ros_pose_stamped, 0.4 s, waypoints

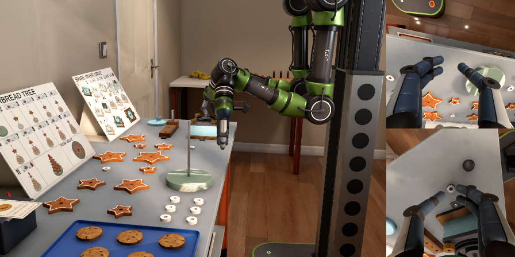R 439 -276 891, 0 0 -100, -89 45 0, 19, tips 0 -19 146, 12 18 147, -12 18 146. L 404 324 942, 0 0 -100, 1 100 0, 27, tips 0 22 146, 12 -21 146, -12 -21 146. Base. Camera 445 1555 1302, 4 -97 -25, -100 -5 1
right_pose: {position: {x: 0.4386, y: -0.2760, z: 0.8912}, orientation: {x: 0.524, y: -0.851, z: 0.001, w: 0.002}}
right_gripper: {position: 0.0195}
right_thumb: {thumb_x: 0.0000, thumb_y: -0.0188, thumb_z: 0.1457}
right_index: {index_x: 0.0115, index_y: 0.0178, index_z: 0.1467}
right_middle: {middle_x: -0.0115, middle_y: 0.0177, middle_z: 0.1462}
left_pose: {position: {x: 0.4040, y: 0.3244, z: 0.9422}, orientation: {x: -0.006, y: -1.000, z: -0.001, w: 0.001}}
left_gripper: {position: 0.0267}
left_thumb: {thumb_x: 0.0000, thumb_y: 0.0225, thumb_z: 0.1457}
left_index: {index_x: 0.0115, index_y: -0.0213, index_z: 0.1465}
left_middle: {middle_x: -0.0115, middle_y: -0.0214, middle_z: 0.1462}
base: {forward: 0.0000, left: 0.0000, turn_left: 0.000}

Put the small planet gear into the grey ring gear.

right_pose: {position: {x: 0.4378, y: -0.2764, z: 0.8744}, orientation: {x: 0.524, y: -0.852, z: 0.001, w: 0.002}}
right_gripper: {position: 0.0198}
right_thumb: {thumb_x: 0.0000, thumb_y: -0.0192, thumb_z: 0.1461}
right_index: {index_x: 0.0115, index_y: 0.0177, index_z: 0.1467}
right_middle: {middle_x: -0.0115, middle_y: 0.0180, middle_z: 0.1463}
left_pose: {position: {x: 0.4040, y: 0.3245, z: 0.9421}, orientation: {x: -0.006, y: -1.000, z: -0.001, w: 0.001}}
left_gripper: {position: 0.0270}
left_thumb: {thumb_x: 0.0000, thumb_y: 0.0225, thumb_z: 0.1455}
left_index: {index_x: 0.0115, index_y: -0.0215, index_z: 0.1467}
left_middle: {middle_x: -0.0115, middle_y: -0.0211, middle_z: 0.1464}
base: {forward: -0.0001, left: -0.0001, turn_left: 0.000}
